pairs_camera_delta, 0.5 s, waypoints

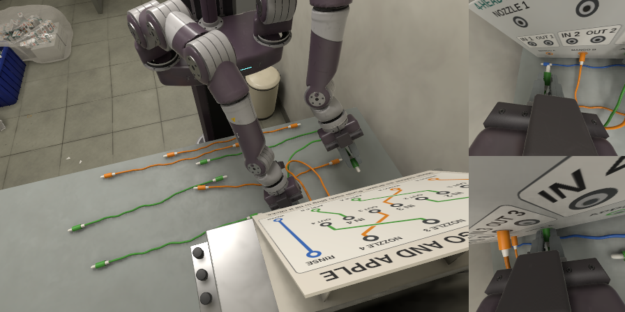R 188 176 721, 55 74 38, -83 45 33, 15. L 328 11 681, 55 74 39, -83 44 34, 15. Base. Camera 1625, -4 -49 -87

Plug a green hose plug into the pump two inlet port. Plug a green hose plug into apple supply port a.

R: position x=-1 y=-1 z=+0 rotation rx=-0.1 ry=+0.1 rz=+0.0 grip=+10 | L: position x=-1 y=-1 z=+0 grip=-14 | base forward=+0 left=+0 turn_left=+0.0
